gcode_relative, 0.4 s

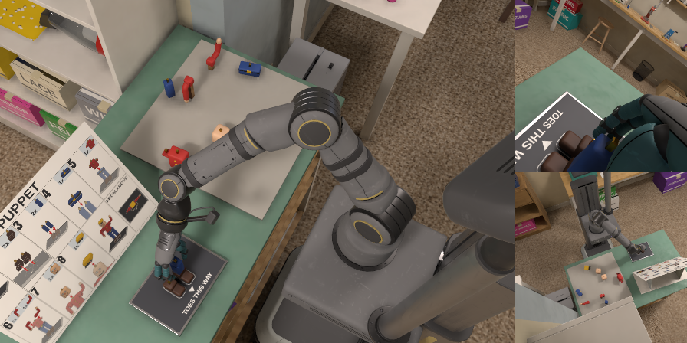R 402 253 78, -19 2 -98, 5 100 1, 41, tips 12 12 104, 18 66 105, 3 66 105. Base. Camera 124 475 1198, 18 -41 -89, -88 -47 3

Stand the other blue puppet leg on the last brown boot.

G91 G1 X1.9 Y-1.3 Z26.6 A-0.1 B0.0 C-0.5 S42.1
